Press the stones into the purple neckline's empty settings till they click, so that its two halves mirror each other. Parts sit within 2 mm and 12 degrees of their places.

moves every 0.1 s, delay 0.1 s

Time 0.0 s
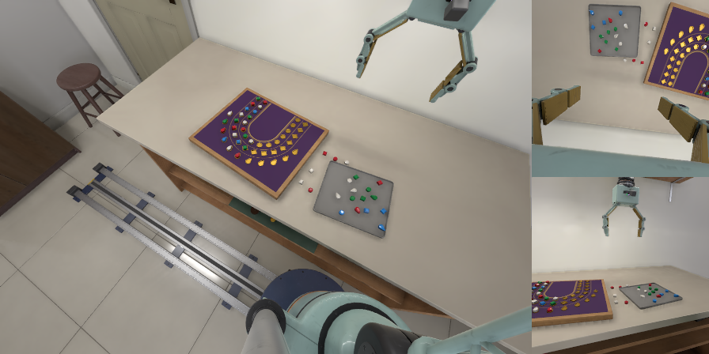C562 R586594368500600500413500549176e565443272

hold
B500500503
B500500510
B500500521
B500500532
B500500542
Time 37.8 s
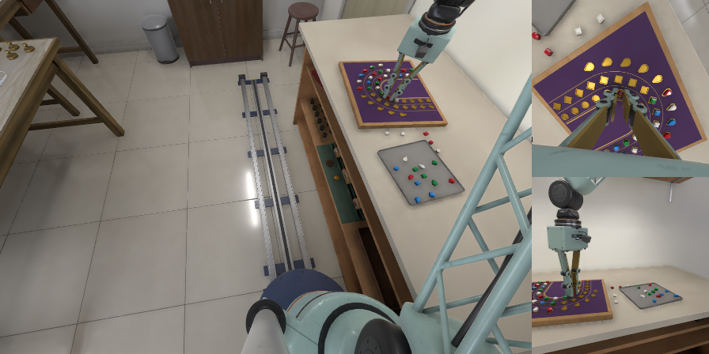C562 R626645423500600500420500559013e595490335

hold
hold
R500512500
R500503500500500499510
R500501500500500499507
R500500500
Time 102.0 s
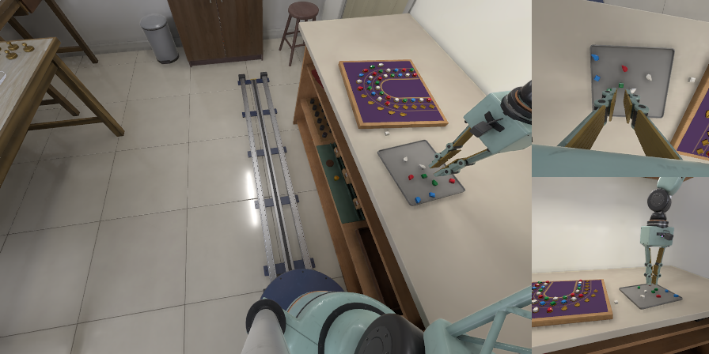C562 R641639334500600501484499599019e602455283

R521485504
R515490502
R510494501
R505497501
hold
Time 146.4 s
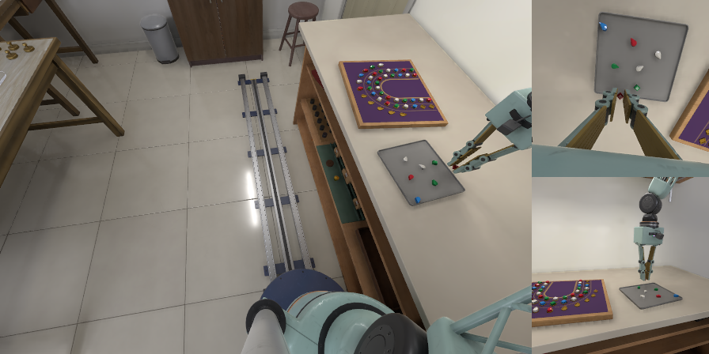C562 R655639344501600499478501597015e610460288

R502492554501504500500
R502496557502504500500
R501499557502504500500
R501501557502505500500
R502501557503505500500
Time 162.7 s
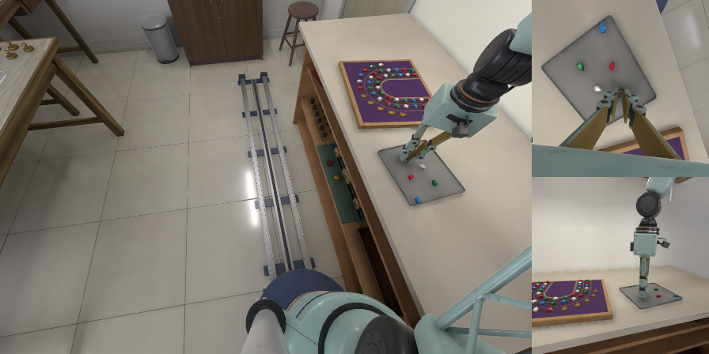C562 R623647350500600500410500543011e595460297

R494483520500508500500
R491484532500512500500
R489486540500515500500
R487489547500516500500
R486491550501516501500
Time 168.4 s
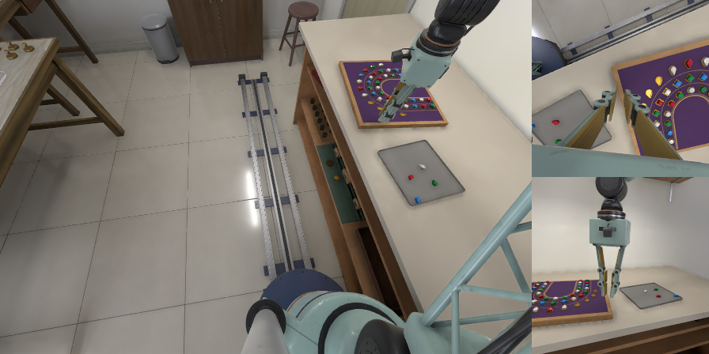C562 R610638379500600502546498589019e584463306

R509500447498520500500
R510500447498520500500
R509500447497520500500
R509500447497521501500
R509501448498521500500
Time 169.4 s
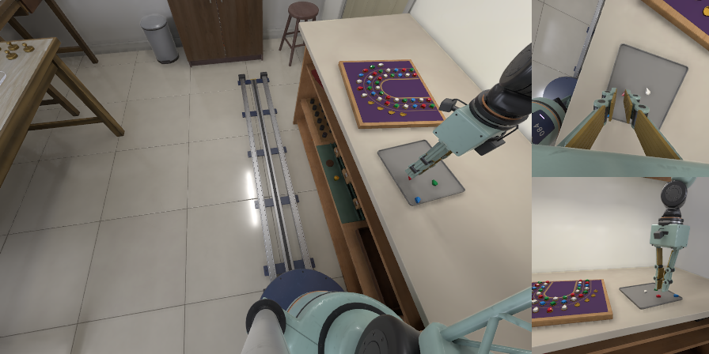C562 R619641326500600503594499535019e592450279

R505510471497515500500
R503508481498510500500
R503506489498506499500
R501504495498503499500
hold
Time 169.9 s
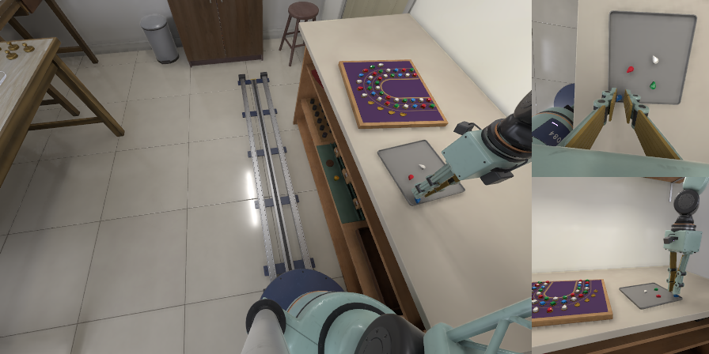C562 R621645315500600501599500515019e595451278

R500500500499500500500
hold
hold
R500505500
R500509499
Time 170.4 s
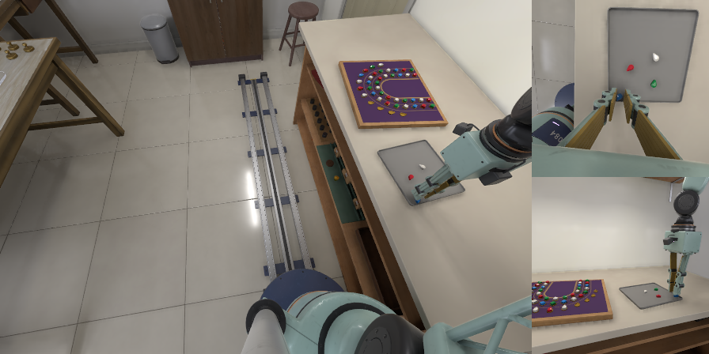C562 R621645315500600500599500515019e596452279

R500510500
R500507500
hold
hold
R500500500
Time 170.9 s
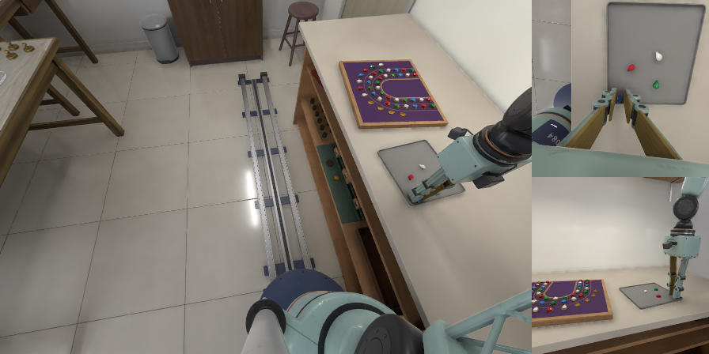C562 R621649314500600500599500515019e598453282

hold
R500500500500500500481
hold
R500500500
hold
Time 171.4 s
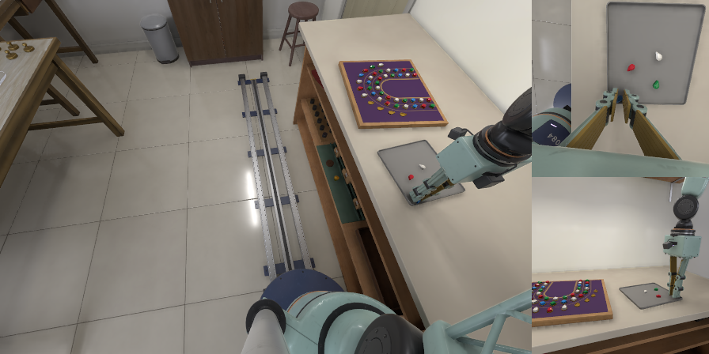C562 R621649314500600500599500515013e598453282

hold
hold
hold
hold
R500494500
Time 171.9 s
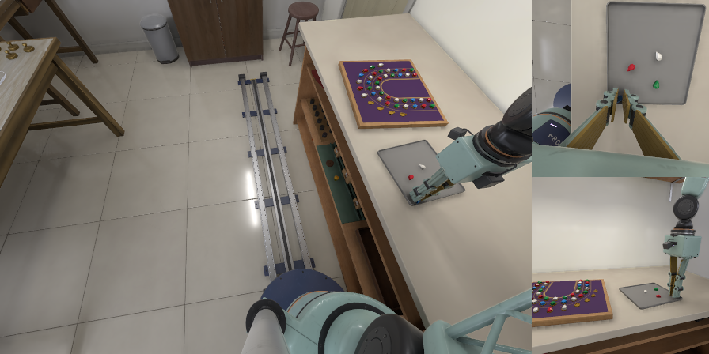C562 R621649314500600500599500515012e598453282

R500487502500499500500
R498483509500493500500
R497484520500487500500
R495484532499480500500
R493486542500475500500
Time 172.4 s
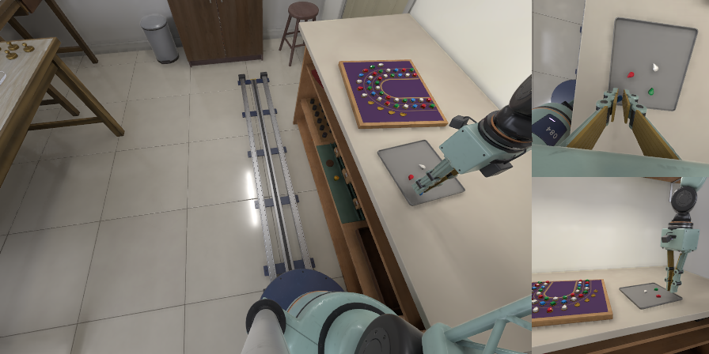C562 R619640325501600499593499537012e591450279

R492489549500473501500
R492492551501473501500
R491496553502473501500
R491499554502473501500
R491501554502473501500
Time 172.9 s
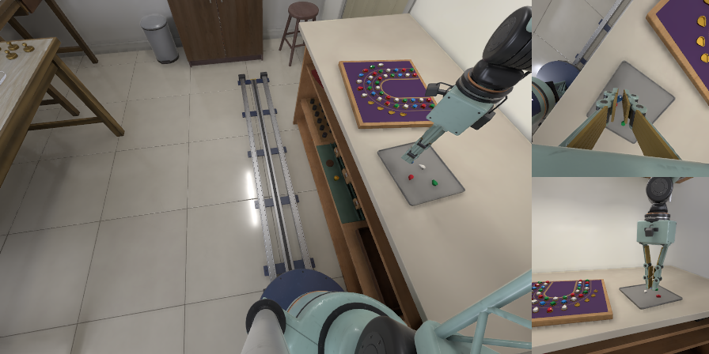C562 R615637352501600498564501577012e587455291

R491501554502473501500
R491500553503473501500
R491500554503473501500
R492501554502473501500
R491501554502473500500
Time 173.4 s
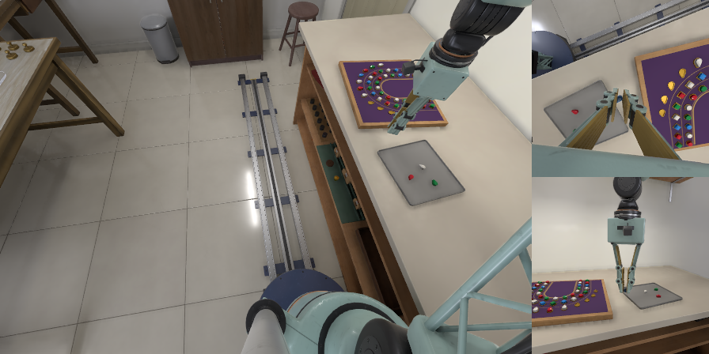C562 R610637378500600498523501597012e584463306

R492501554502473500500
R491501553502473500500
R492501551502473501500
R493502546502474501500
R495504538503476500500
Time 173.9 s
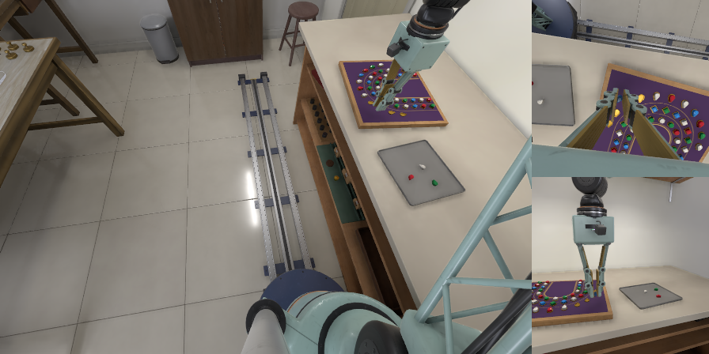C562 R606637404500600498474502597012e582474321

R495508530503480500500
R497507519502486500500
R499507511502492500500
R500505505502496500500
R500503501
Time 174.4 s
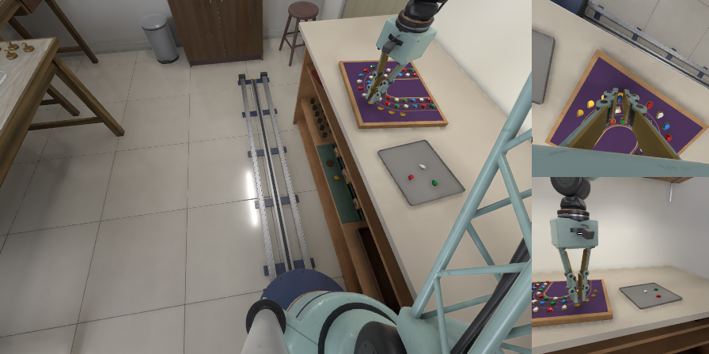C562 R604641414501600500452500588012e581479327

R500502500
hold
hold
hold
R500504500
R500509500
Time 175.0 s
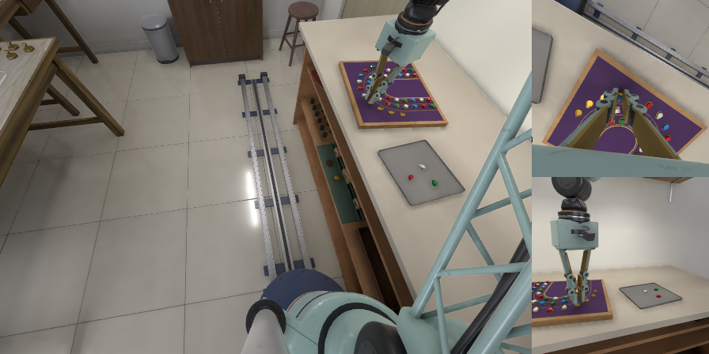C562 R604641414501600501452500588012e581479328

R501509500
R501506499
R500504499
R500504500
R500505500
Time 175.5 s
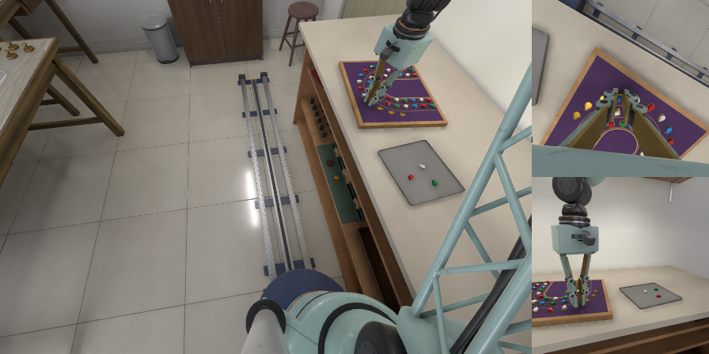C562 R604644414501600501452500588012e582481329

R500509500
R500512500
R500515500499500501500
R500517500
R500520500
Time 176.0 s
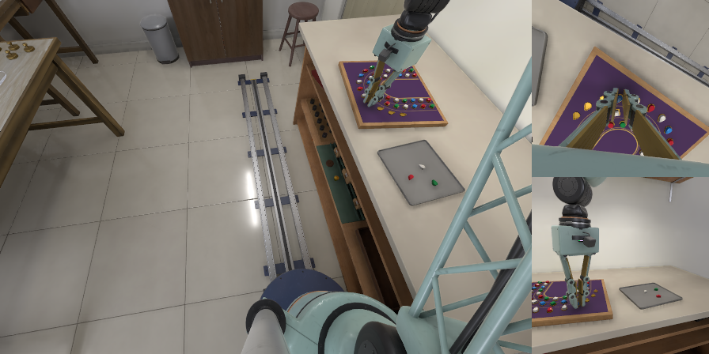C562 R604645415501600501452500588012e582481330

R500521500
hold
hold
R500511500
R500502500499500501510
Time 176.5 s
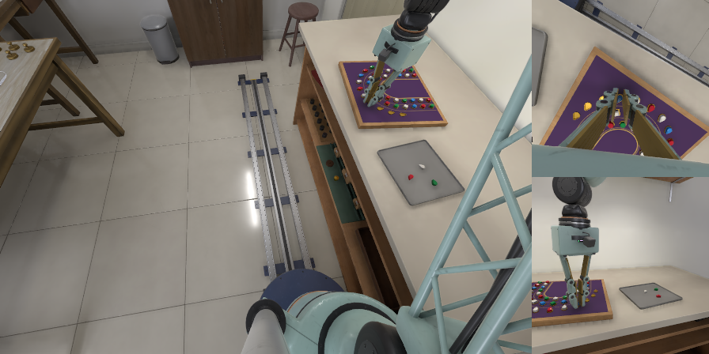C562 R604645415501600501452500588012e582481330

R500500500499500501507
hold
hold
R500498500
R500493500
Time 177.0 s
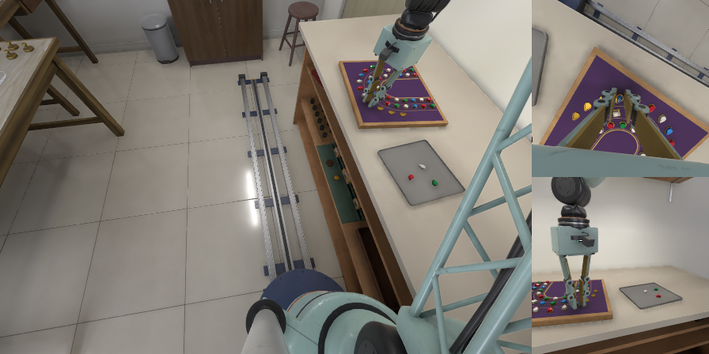C562 R604645414500600500452500588019e582481329

R501488498
R502485489
R504485478500500500503
R507490466
R510496456500499500500
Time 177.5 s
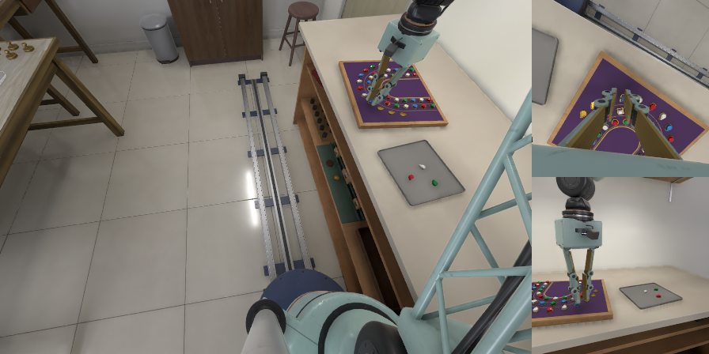C562 R606638408500600501452500588019e582474321

R511501449
R512500444499499500500
R512500443
R512500444
R512500444498499500500
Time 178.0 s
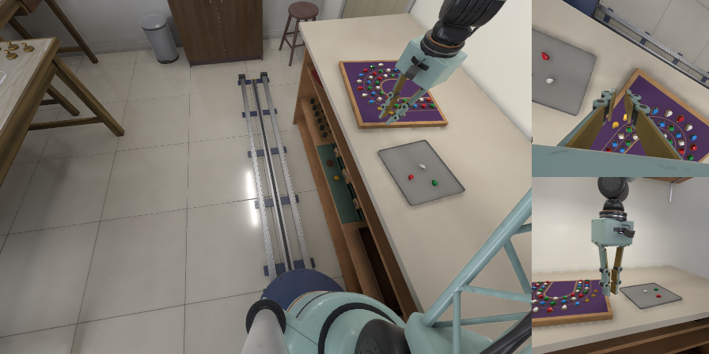C562 R612638380500600502451498587022e586462305

R513500443
R512502443
R512505445497499500500
R511509447497499500500
R511511451
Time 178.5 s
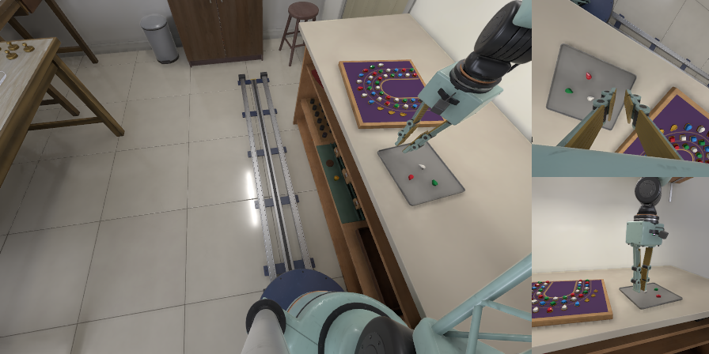C562 R619640347500600502449498586022e590455290

R509511460
R507510469498499499500
R504507480
R502505488
R501503495498500500500
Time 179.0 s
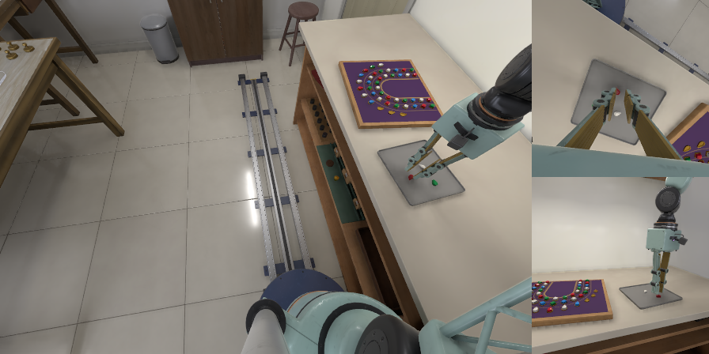C562 R622644333500600502448498586022e594454286

R501502499
hold
hold
R499504500500499500500
R499509500500498500500
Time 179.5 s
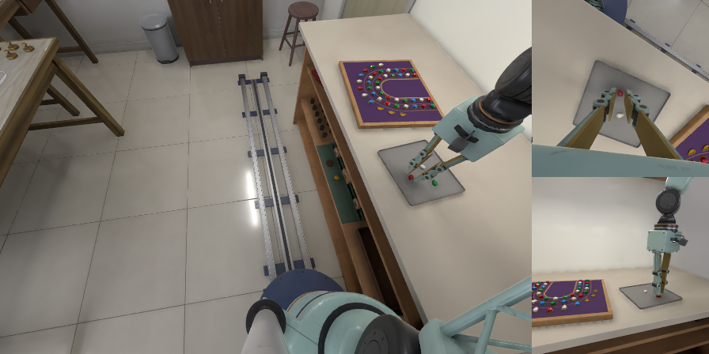C562 R622645332500600500448500586022e595455287

R500511500500498500500
R500508500
R500504500
hold
hold
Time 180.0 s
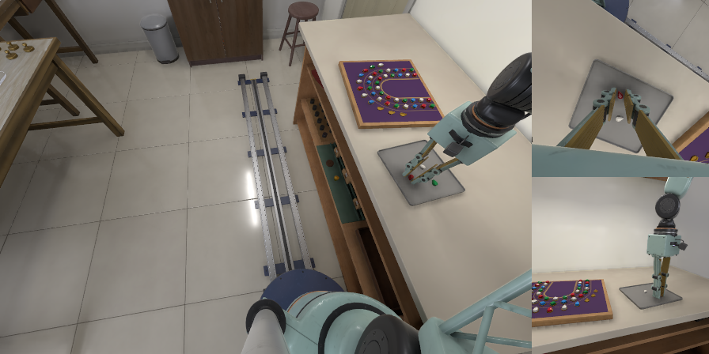C562 R622649332500600500446500584022e597457290

R500500500500500500478
hold
hold
hold
hold
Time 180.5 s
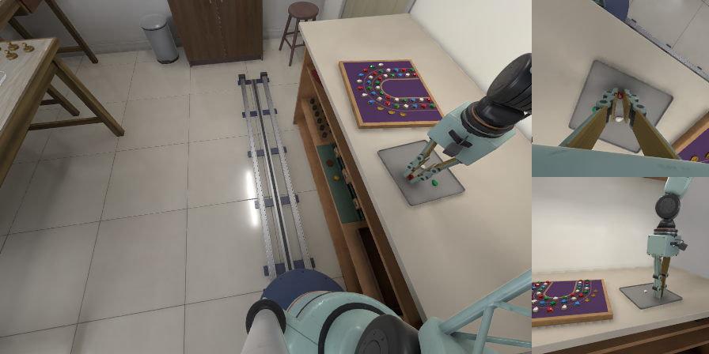C562 R622649332500600500446500584012e597457290

hold
hold
hold
R500494500
R500487502500498500500
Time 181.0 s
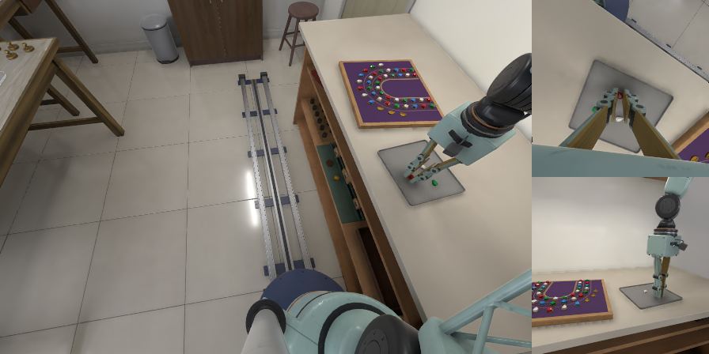C562 R622649332500600500446500584012e596457289

R499483508500491500500
R498483517499483500500
R498485527499475500500
R497486535500470500500
R496489541501466500500
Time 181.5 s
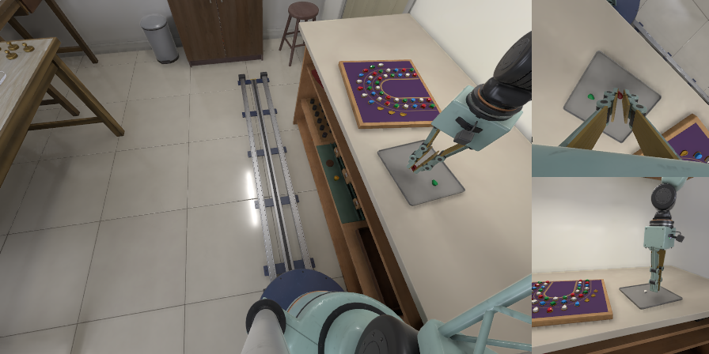C562 R621640343500600499421501561012e591455289

R495491544501466500500
R495495545501466500500
R495499545501467501500
R496501545502467501500
R496501546502466501500
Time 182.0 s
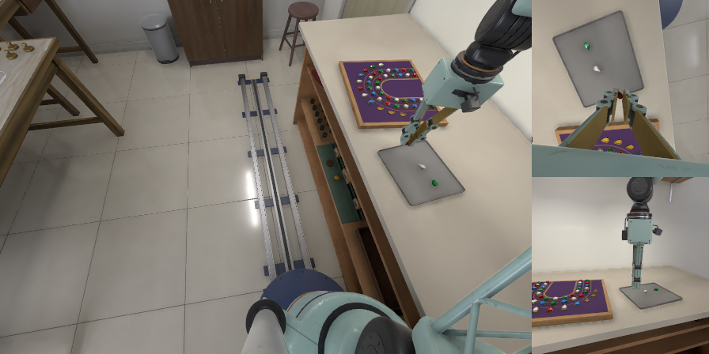C562 R619637364500600498400500508012e589460300

R496500545502466500500
R495500545502466500500
R495501545502466500500
R496501545502467500500
R496501542502467500500
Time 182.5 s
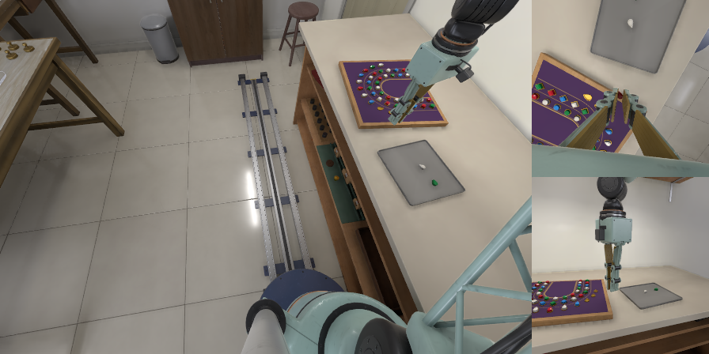C562 R616637390500600498418499443012e587469313

R496501539502467500500
R496504531502470500500
R497507525502475500500
R499507516502483500500
R500506509501490500500
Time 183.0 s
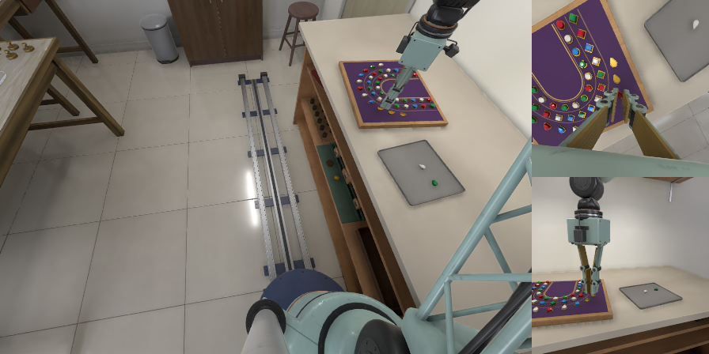C562 R614639405500600499454500411012e587476323

R500504503501495500500
R500504501
R500502500
hold
hold
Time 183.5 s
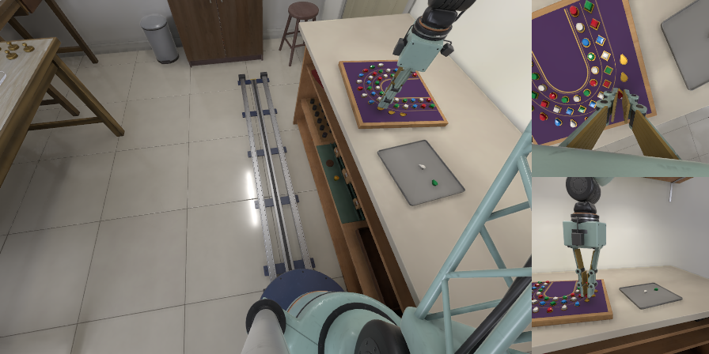C562 R614641407500600500460500408012e587477324

R500505500
R500509500
R500509500
R500505500
R500503500
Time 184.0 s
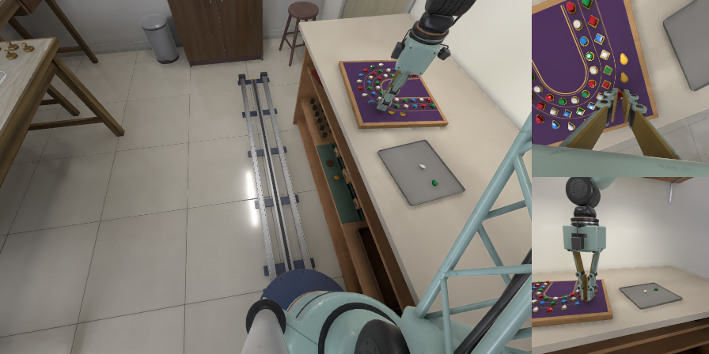C562 R614644407500600500460500409012e587479325

R500504500
R500505500
R500508500
R500511500
R500515500
R500518500
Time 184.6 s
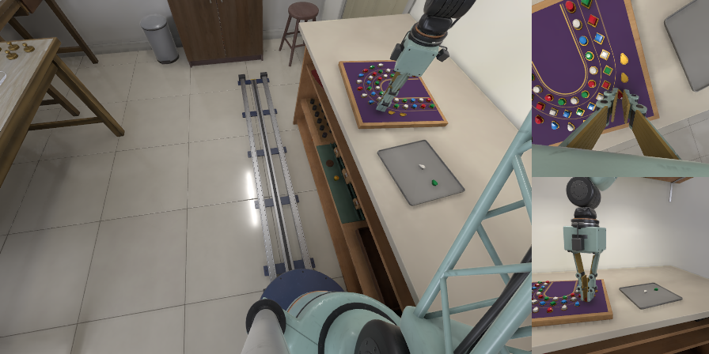C562 R614645407501600500460501409012e588479326

R500520500
R500521500
hold
hold
R500511500
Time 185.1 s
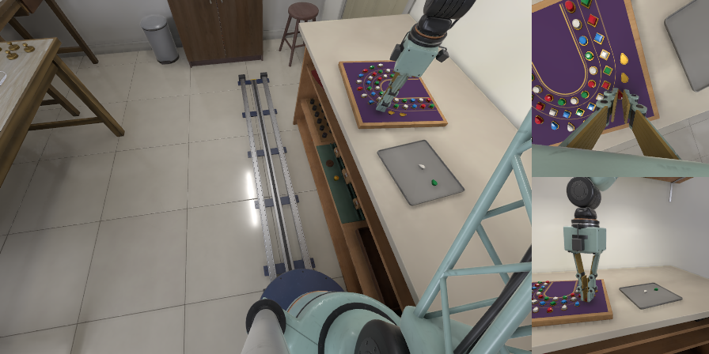C562 R614645408501600500459501409012e588479326

R500502500500500500510
R500500500500500500507
hold
hold
R500498500
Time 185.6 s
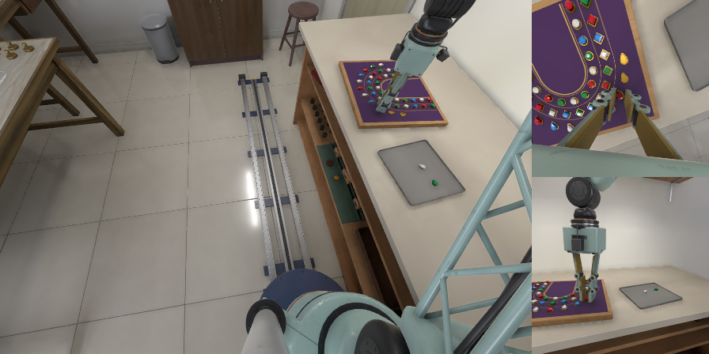C562 R614645407500600500459500409019e588479326

R500493500
R500488498500501500500
R503484489500505500500
R507485479500509500503
R511491466500514501500
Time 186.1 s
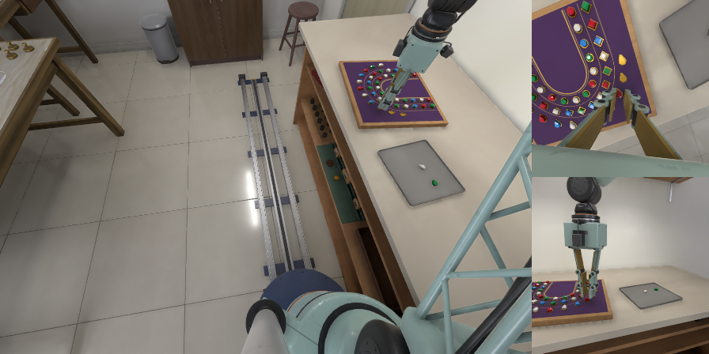C562 R615640404501600500455501411019e587474320

R514497458500517501500
R516500450500518500500
R517499446499518500500
R518500444498518500500
R518501445498518500500
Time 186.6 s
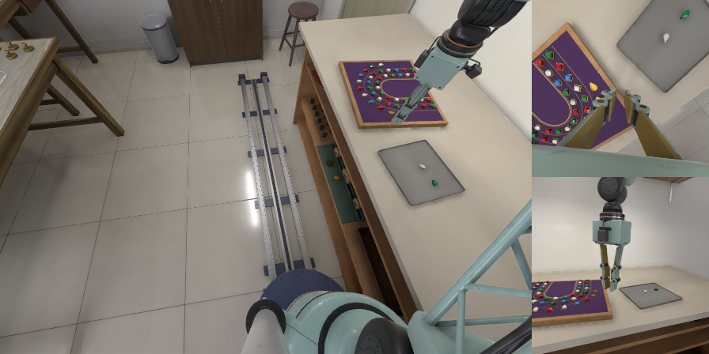C562 R623638379500600502430501429022e592464305

R518500445498518500500
R518500444498519500500
R518503444498519500500
R517505445498518500500
R517508449498518500500
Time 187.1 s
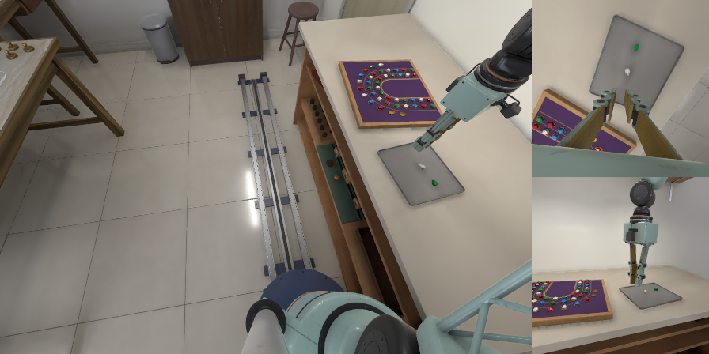C562 R633639347500600502408501460022e598457289

R515511453498518500500
R513511461497516500500
R510510470497513499500
R507508481498509499500
R504506488498506499500
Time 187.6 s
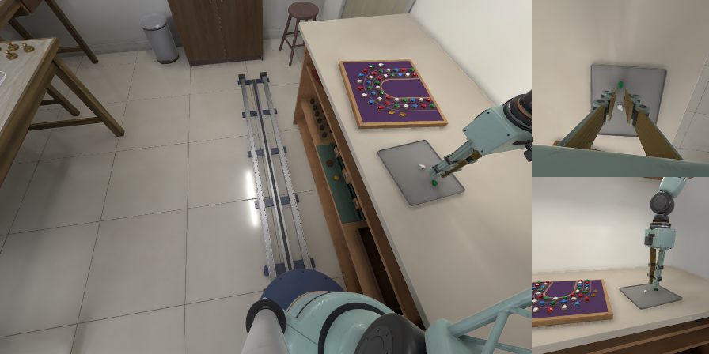C562 R639644329500600502401500484022e605456283

R502503495
hold
R500500500499500500500
hold
hold
